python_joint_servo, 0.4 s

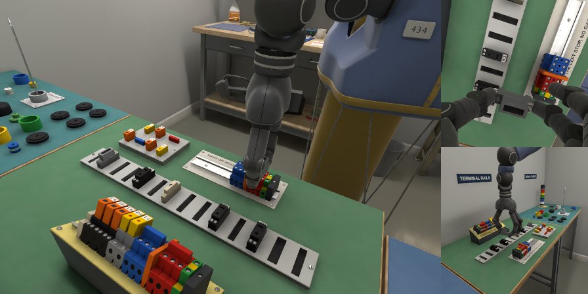R joints -35 128 25 124 -59 15 -27, 609 -425 132, 1 0 -100, -100 9 -1, 61, tips 0 -37 177, 15 58 178, -15 35 178. Torso joints 630. Camera 983 -429 418, -81 -15 -56, -21 98 5
arm.servo_j([-0.611, 2.235, 0.430, 2.166, -1.023, 0.264, -0.463])
arm.gripper.move(0.061)
arm.move_thumb(0.000, -0.037, 0.177)
arm.move_index(0.015, 0.058, 0.178)
arm.move_middle(-0.015, 0.035, 0.178)
torso.move(0.630)

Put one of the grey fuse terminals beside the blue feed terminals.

arm.servo_j([-0.410, 2.067, 0.268, 2.281, -1.133, 0.211, -0.551])
arm.gripper.move(0.046)
arm.move_thumb(0.000, -0.025, 0.174)
arm.move_index(0.015, 0.059, 0.178)
arm.move_middle(-0.015, 0.018, 0.174)
